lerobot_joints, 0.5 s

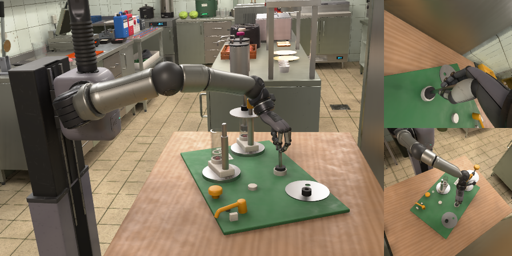R joints 110 2 53 59 89 73 -84, 644 -21 94, 0 1 -100, 76 -65 -1, 3, tips 14 32 104, 19 46 104, 5 48 105, -8 34 51. Torso joints 771. Base. Camera 598 -1201 583, -17 93 -34, 98 17 -5
{"j1.pos": 109.7, "j2.pos": 2.5, "j3.pos": 53.0, "j4.pos": 58.6, "j5.pos": 88.7, "j6.pos": 72.6, "j7.pos": -83.8, "grip.pos": 3, "thumb_x.pos": 13.8, "thumb_y.pos": 31.9, "thumb_z.pos": 103.6, "index_x.pos": 19.3, "index_y.pos": 46.4, "index_z.pos": 104.0, "middle_x.pos": 4.9, "middle_y.pos": 47.6, "middle_z.pos": 104.6, "ring_x.pos": -8.2, "ring_y.pos": 33.9, "ring_z.pos": 51.0, "t1.pos": 771.1, "forward.pos": 0.0, "left.pos": 0.0, "turn_left.pos": 0.0}

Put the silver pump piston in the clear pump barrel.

{"j1.pos": 122.9, "j2.pos": 8.9, "j3.pos": 56.4, "j4.pos": 76.3, "j5.pos": 91.9, "j6.pos": 79.5, "j7.pos": -78.6, "grip.pos": 0, "thumb_x.pos": 13.2, "thumb_y.pos": 42.1, "thumb_z.pos": 100.2, "index_x.pos": 18.3, "index_y.pos": 43.6, "index_z.pos": 103.1, "middle_x.pos": 5.0, "middle_y.pos": 41.9, "middle_z.pos": 101.8, "ring_x.pos": -8.2, "ring_y.pos": 34.4, "ring_z.pos": 48.4, "t1.pos": 771.2, "forward.pos": 0.0, "left.pos": 0.0, "turn_left.pos": 0.0}
